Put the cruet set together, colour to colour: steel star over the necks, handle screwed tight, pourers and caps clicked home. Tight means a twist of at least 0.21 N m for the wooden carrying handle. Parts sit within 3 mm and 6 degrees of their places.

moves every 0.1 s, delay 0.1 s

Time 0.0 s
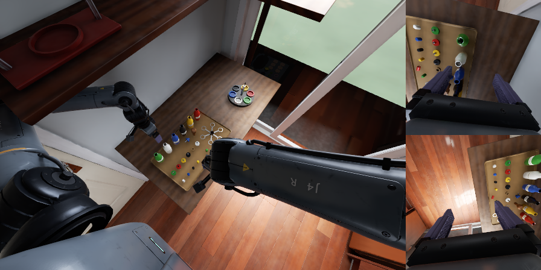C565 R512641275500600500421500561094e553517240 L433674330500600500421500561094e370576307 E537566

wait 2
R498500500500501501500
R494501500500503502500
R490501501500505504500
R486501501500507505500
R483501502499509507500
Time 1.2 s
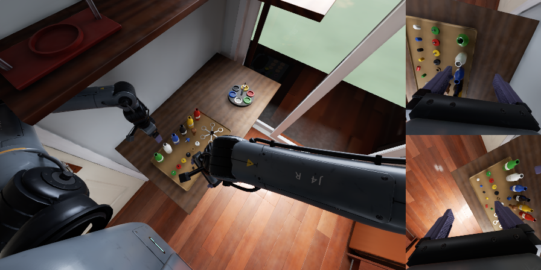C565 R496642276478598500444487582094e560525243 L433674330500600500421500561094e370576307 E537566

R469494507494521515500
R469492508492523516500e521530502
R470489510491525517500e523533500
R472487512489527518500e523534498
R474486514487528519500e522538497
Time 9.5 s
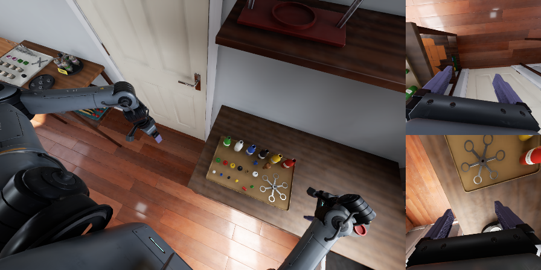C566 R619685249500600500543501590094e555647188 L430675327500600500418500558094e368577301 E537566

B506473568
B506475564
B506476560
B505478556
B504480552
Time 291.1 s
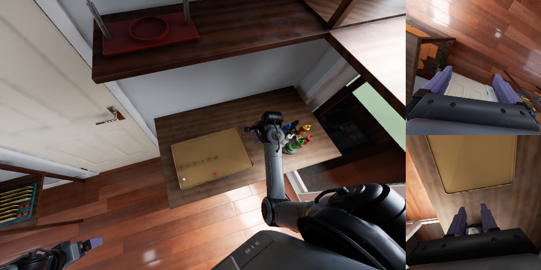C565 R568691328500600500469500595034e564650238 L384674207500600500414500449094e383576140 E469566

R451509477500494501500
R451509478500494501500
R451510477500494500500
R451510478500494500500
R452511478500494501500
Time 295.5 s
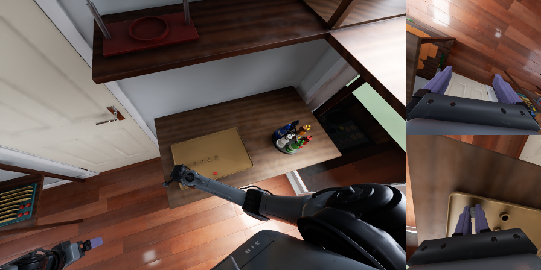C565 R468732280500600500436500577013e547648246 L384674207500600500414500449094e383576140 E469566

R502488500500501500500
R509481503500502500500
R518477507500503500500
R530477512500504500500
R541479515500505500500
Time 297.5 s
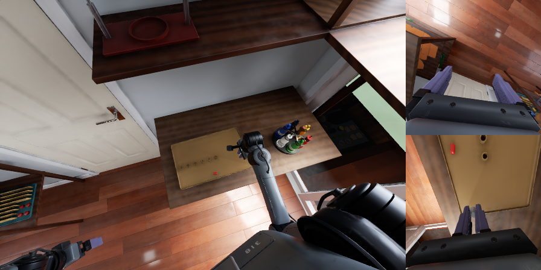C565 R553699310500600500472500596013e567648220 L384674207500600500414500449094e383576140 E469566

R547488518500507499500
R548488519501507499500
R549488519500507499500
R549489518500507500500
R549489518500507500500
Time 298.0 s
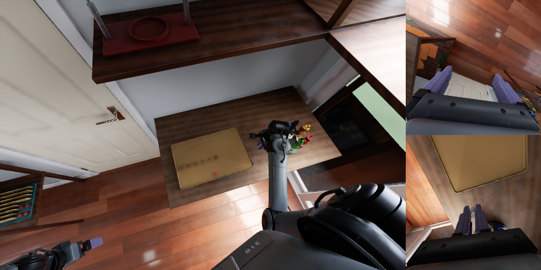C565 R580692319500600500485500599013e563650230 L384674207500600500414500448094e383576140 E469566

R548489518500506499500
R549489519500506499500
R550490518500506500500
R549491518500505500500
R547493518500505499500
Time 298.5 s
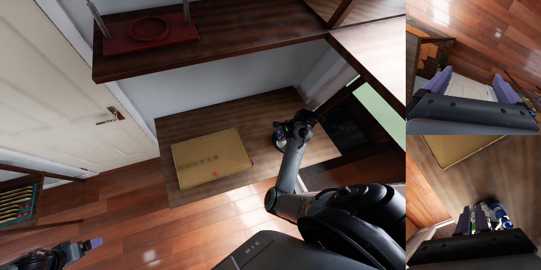C565 R607687329499600500497500600013e569650247 L384674207500600500414500449094e383576140 E469566

R544497516500505499500
R533503512501504499500
R521509508501503500500
R509511503500502500500
R503508501
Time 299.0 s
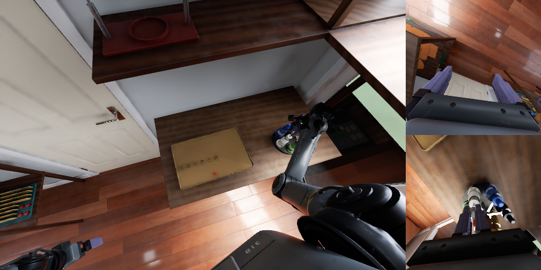C565 R625688336499600500504500600013e578647259 L384674207500600500414500449094e383576140 E469566

R500506500
hold
R499501500
hold
hold
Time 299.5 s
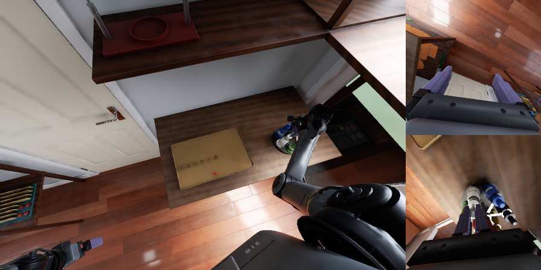C565 R625690336500600500504500600013e578647260 L384674207500600500414500449094e383576140 E469566

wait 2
R500501500
R500504500
R500506500
R500506500
R500505500
R500505500
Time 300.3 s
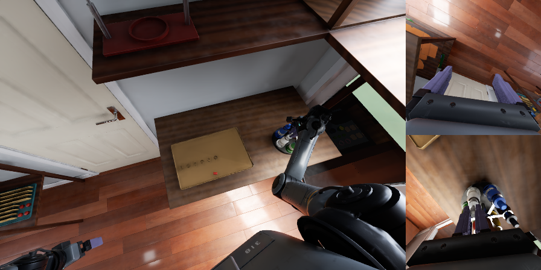C565 R625692336500600500504500600013e578647259 L384674207500600500414500449094e383576140 E469566

R500506500
R500506500
R500506499
R500505500
R500503500
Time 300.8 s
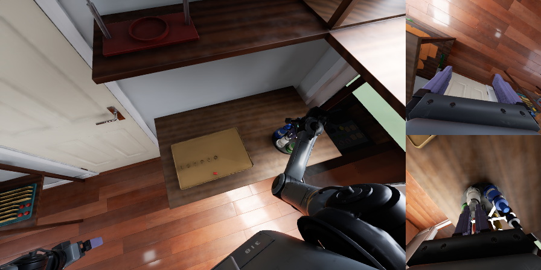C565 R625695336500600500504500600013e577647259 L384674207500600500414500449094e383576140 E469566

hold
hold
R499505498
R498509497
R497512495
R496515494
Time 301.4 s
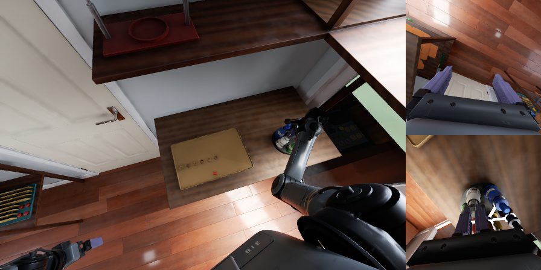C565 R625696336500600501504499600013e577647259 L384674208500600500414500449094e382576140 E469566

R496515494
hold
R497512495
R498508496
R499503498
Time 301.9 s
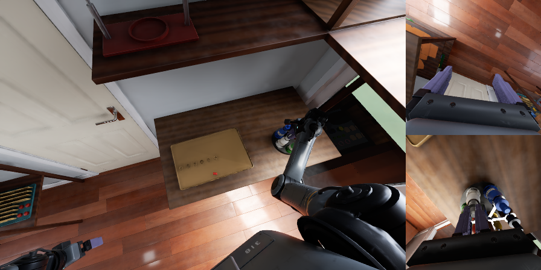C565 R625696336500600501504499600013e576647258 L384674208500600500414500448094e382576140 E469566

R500498500
R500495500
R500493501
R500495500
hold
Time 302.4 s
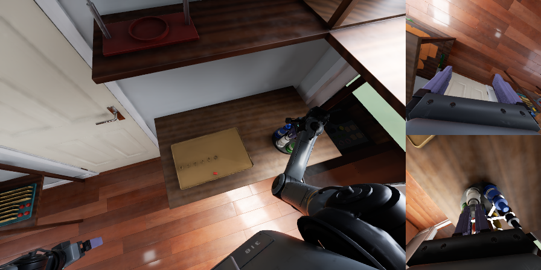C565 R625694336500600501504499600013e577647259 L384674207500600500414500449094e383576140 E469566

R500499499
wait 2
R500502499
R500504499
R500504500
R500503500500500500512
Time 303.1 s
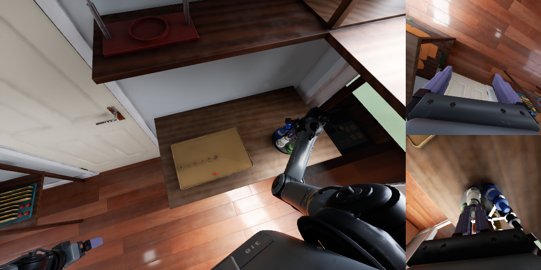C565 R625695336500600500504500600013e577647259 L384674207500600500414500449094e383576140 E469566

hold
hold
hold
hold
hold
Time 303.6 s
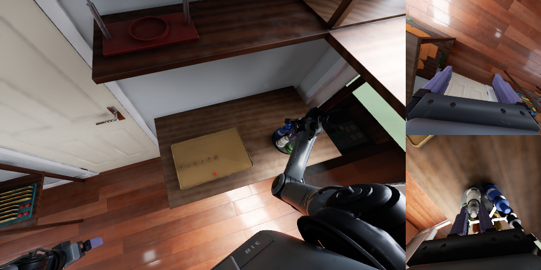C565 R625696336500600500504500600025e577647259 L384674207500600500414500449094e383576140 E469566

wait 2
R500492500500498500500
R498485500500496500500
R490482499500491500500
R480484496500485500500
R474490494500482500500e484504491
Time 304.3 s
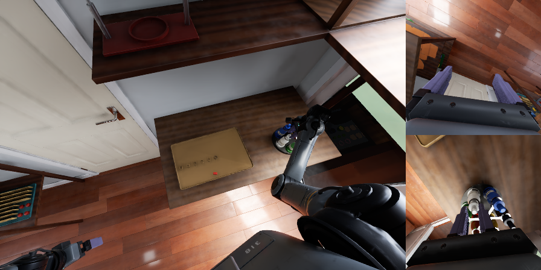C565 R622690335500600500494500600025e577647259 L384674207500600500414500449094e382576140 E469566

R472497492500482500500
R472501492499482500500
R473504493499482500500
R474504495500482500500
R474505495500482500500
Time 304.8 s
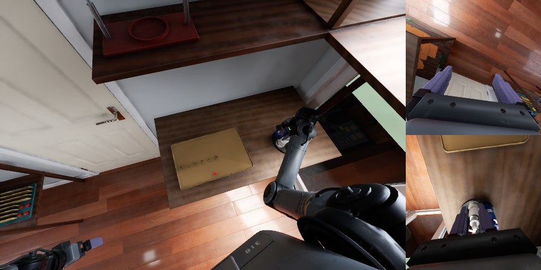C565 R607689331500600500460500592025e569649252 L384674207500600500414500449094e383576140 E469566

R475506496500482500500
R476506498501482500500
R477506499501482499500
R477506500502482498500
R478506501503482497500
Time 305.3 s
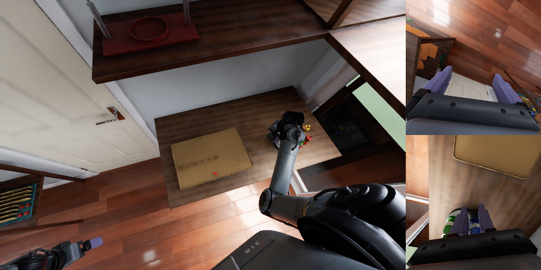C565 R594692330502600502431500573025e563650246 L384674207500600500414500449094e383576140 E469566

R478506500503483497500
R478506501504483498500
R478506502504483498500
R478506501504482498500
R479505501505482498500
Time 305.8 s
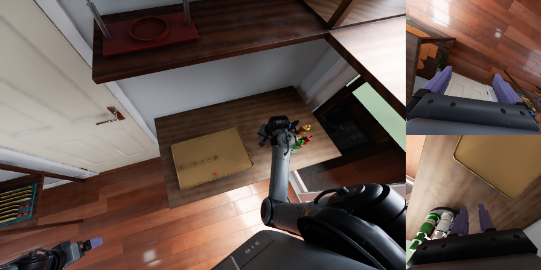C565 R581695331505599509411500546025e563650238 L384674207500600500414500449094e383576140 E469566

R479505500505483499500
R480506499505483499500
R480507498506483499500
R480506497506483499500
R480505496506483500500
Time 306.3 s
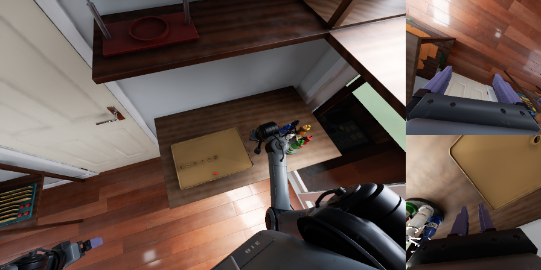C565 R570698330503598521401500514025e566650231 L384674207500600500414500449094e383576140 E469566

R480506495506482500500
R480507493506482501500
R481506491506483501500e511497486
R480506490506483501500
R482506489506483501500
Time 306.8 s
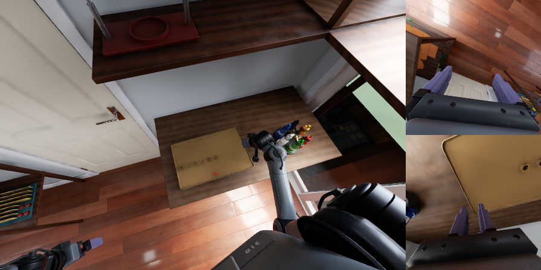C565 R559702327494595532402500481025e571648223 L384674207500600500414500448094e383576140 E469566

R482506487506483502500
R481507485506483503500
R482507484505483503500
R482507483505483503500
R481507483505483504500
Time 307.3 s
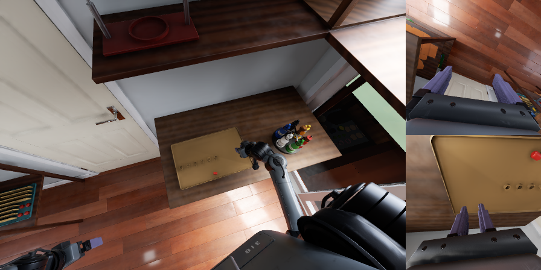C565 R549705319479590537413500450025e579645214 L384674207500600500414500449094e383576140 E469566

R482507481505483504500
R482507480505483505500
R481508480505483505500
R481509480504483505500
R481509479504483505500
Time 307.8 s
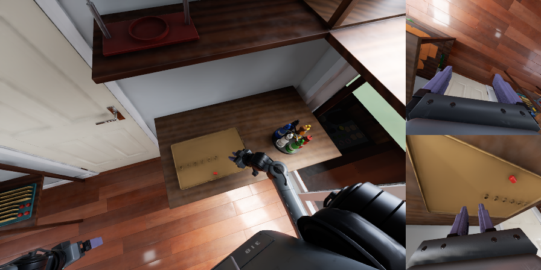C565 R538709309460584536434500425025e585642209 L384674207500600500414500449094e383576140 E469566

R481509479504483505500
R480510479503483505500e506500504
R479511481502483506500e504501508
R479511481502482506500e505502512
R478512481502482506500
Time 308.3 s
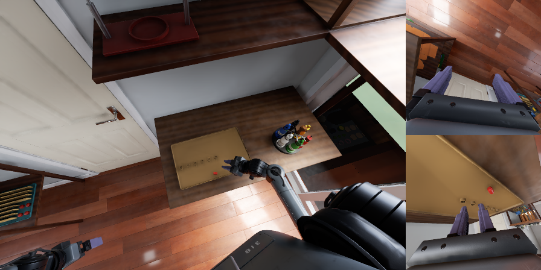C565 R527715297441577524462500408025e589641210 L384674207500600500414500449094e383576140 E469566

R478514483502483506500
R480515485501484505500
R483515488500486504500
R490513493500490503500
R495509497500494502500
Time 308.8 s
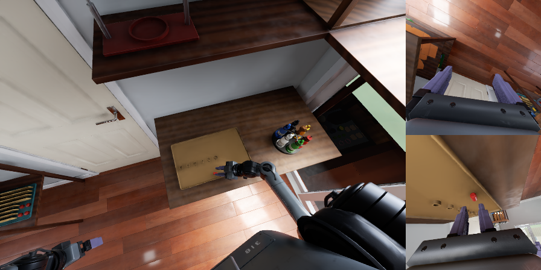C565 R516723289429571507490500400025e591644220 L384674207500600500414500449094e383576140 E469566

R499505499
hold
R500500499500500500500
R500500500
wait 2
R499505500500499500500
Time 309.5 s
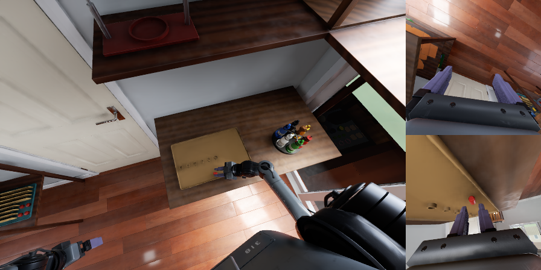C565 R516725289428570505494500400025e591644223 L384674207500600500414500449094e383576140 E469566

R499510500
R499511500500499500500
R500510499
R500506500
R500502500
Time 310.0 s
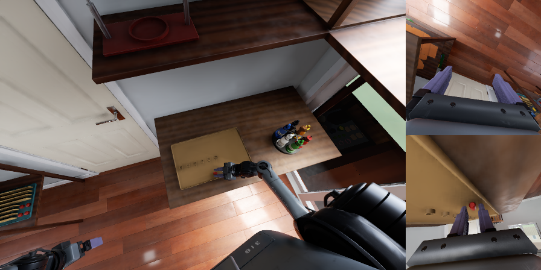C565 R516729289428570503495500400025e590645226 L384674207500600500414500449094e383576140 E469566

hold
R500500500500500500475
R500500500
hold
hold
hold
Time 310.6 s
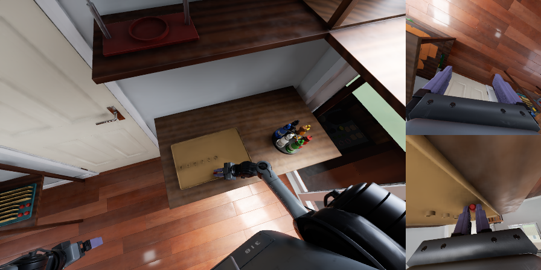C565 R516730289428570503495500400014e590645226 L384674207500600500414500449094e383576140 E469566

hold
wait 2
R500496500500502499500
R500493501500504497500
R499493501499508494500
R499495503499512491500
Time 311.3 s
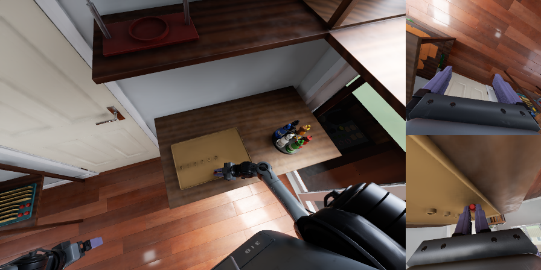C565 R516728289431572506491500400014e590645224 L384674207500600500414500449094e383576140 E469566

R498496504498515489500e485498473
R498496505498516489500e482498476
R498497506497515489500e483498481
R498498507496515489500
R498498508496515490500
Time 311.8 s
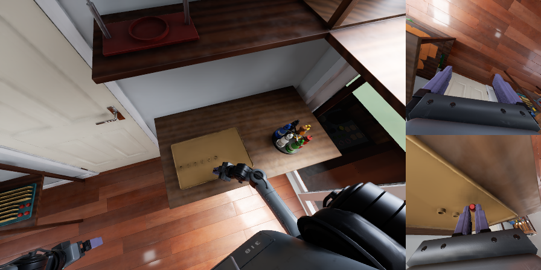C565 R515726291450585519464500407014e582644212 L384674207500600500414500449094e383576140 E469566

R497498508496515490500
R498499509495515490500
R497498510494515490500
R497499511493515491500
R497499511493515491500
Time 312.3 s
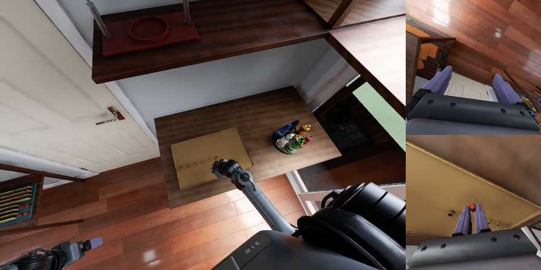C565 R513725296473594521439500421014e575645211 L384674207500600500414500449094e383576140 E469566

R497499511493515491500
R498499512492515492500
R498500512492515493500
R497500512491515493500
R497500512491515493500
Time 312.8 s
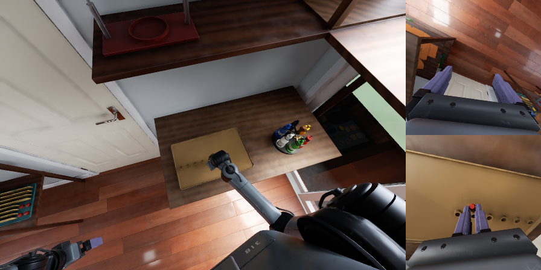C565 R512725302492599511419500442014e570649225 L384674207500600500414500449094e383576140 E469566

R497499513491515494500
R497499512490514495500
R497500512489514496500
R497500512489515496500
R497500512490515496500
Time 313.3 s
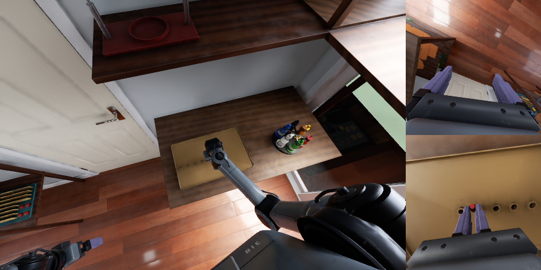C565 R510724309502600492406500467014e559650240 L384674207500600500414500449094e383576140 E469566

R497500512490515497500
R497500511489515498500
R498500511489515499500
R498501511489515499500
R498501510489514500500
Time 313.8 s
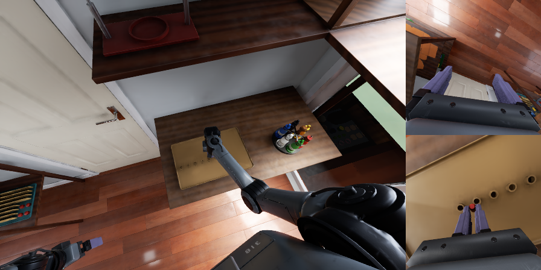C565 R509725316501596471400500495014e547647253 L384674207500600500414500449094e383576140 E469566

R498501509489514500500
R499501509489515501500
R498501509489515502500
R498501508490515502500
R499502506490515502500
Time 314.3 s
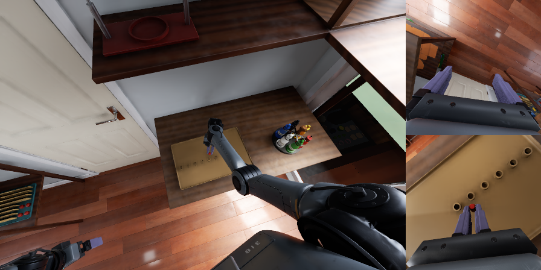C565 R508725320488587453403500523014e538641267 L384674207500600500414500449094e383576140 E469566

R500503505490515503500
R500502505490514504500
R500503504490514505500
R500504503491513505500
R500505502494510503500
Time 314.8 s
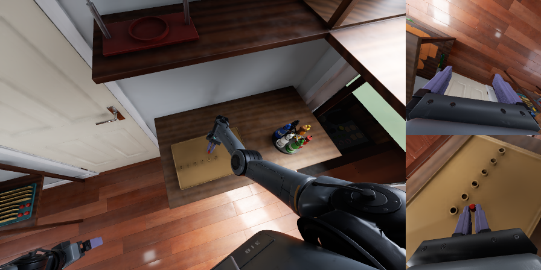C565 R507727323468575442413500549014e537634282 L384674207500600500414500449094e383576140 E469566

R500505501497506502500
R500504500
hold
R500500501
hold
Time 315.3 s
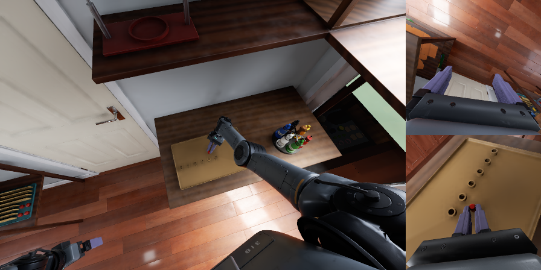C565 R507729323461572442417500556014e540631288 L384674207500600500414500449094e383576140 E469566

hold
R500501501
R500502501
R501502501
R501502500500500500519
hold
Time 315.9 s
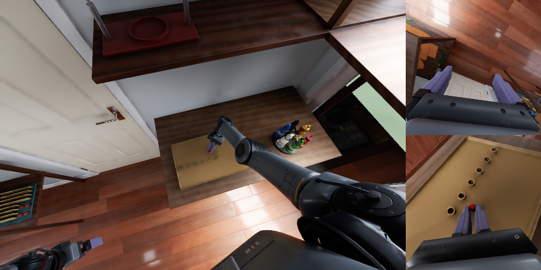C565 R507729324461572442417500556014e541630290 L384674207500600500414500449094e383576140 E469566

hold
hold
hold
hold
hold
Re501502498
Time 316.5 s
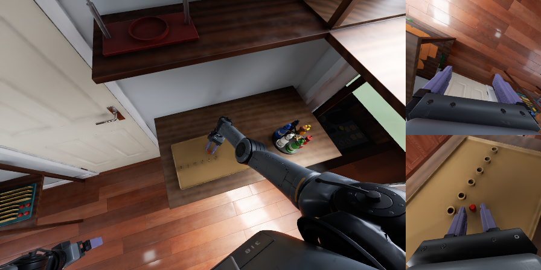C565 R507729324461572442417500556033e541630290 L384674207500600500414500449094e383576140 E469566

Re502505494
R500501500e502506493
Re502506494
R500500500501500499500
R500501499504500498500
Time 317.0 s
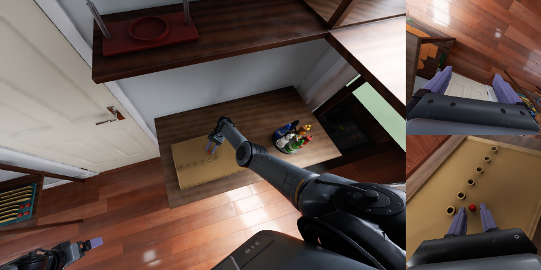C565 R507729324462572442417500555033e542632288 L384674207500600500414500448094e383576140 E469566

R499501498507500495500
R499501498511500492500
R499500499514500491500
R499500498515500491500
R499500499515500490500
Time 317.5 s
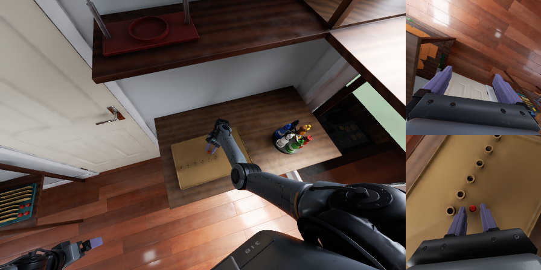C565 R507730323472586457417500556033e537640270 L384673207500600500414500449094e383576140 E469566

R499501499515500490500e510512468
R499502500515500490500
R500503499515500490500
R499502500515500491500
R500502499514500491500
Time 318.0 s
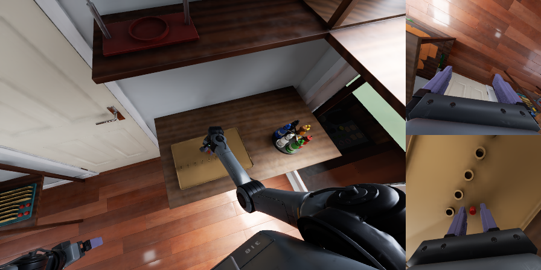C565 R507731323490598484417500556033e542646253 L384674207500600500414500449094e383576140 E469566

R500502499512500493500
R500502500508500495500
R500501500504500497500
hold
hold
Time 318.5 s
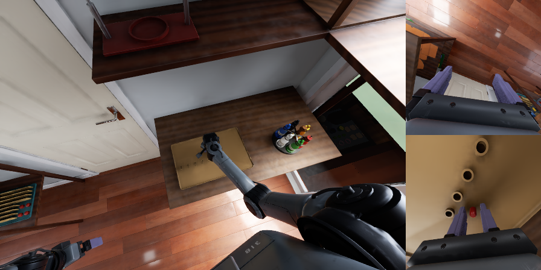C565 R507731322500600500417500556033e549648249 L384674207500600500414500449094e383576140 E469566

hold
R500500500500500500467
hold
hold
hold
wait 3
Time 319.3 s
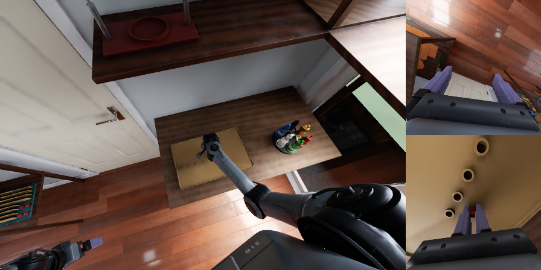C565 R507731322500600500417500556014e550648249 L384674207500600500414500449094e383576140 E469566

hold
R500494500
R501487501500502500500
R510479502500504500500
R520474503500506500500
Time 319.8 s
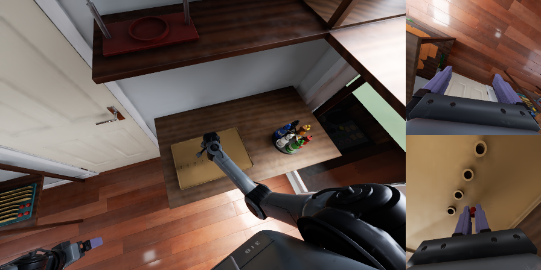C565 R507727323500600500418500557014e550649248 L384674207500600500414500449094e383576140 E469566

R534473504500508500500
R544474504500508500500
R550476503500509500500
R550478502500510500500
R551480502500511499500
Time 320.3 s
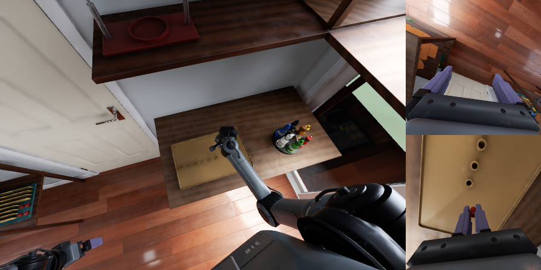C565 R529713324499600501428499569014e561650242 L384674207500600500414500449094e383576140 E469566

R552482503499512499500
R552483503499512500500
R551482504500512500500
R552483504500512499500
R552484505500513499500
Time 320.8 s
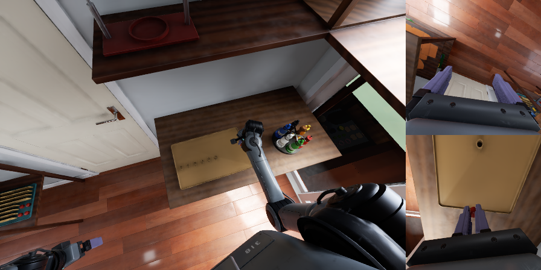C565 R557703326499600500445499584014e569650238 L384674207500600500414500449094e383576140 E469566

R553485506500513500500
R552485506500513500500
R552485505500513499500
R553485504500514499500
R553486504500514500500
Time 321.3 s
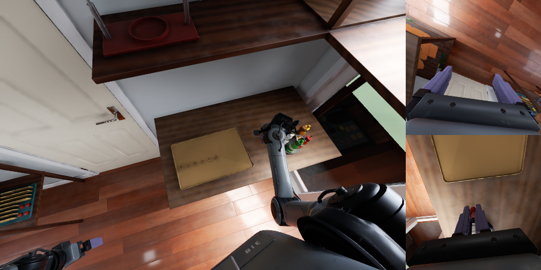C565 R586694328500600500468500595014e573650241 L384674207500600500414500449094e383576140 E469566

R553487504500513500500
R553487503500512499500
R553488501499512499500
R553489501499512500500
R554489501500511500500
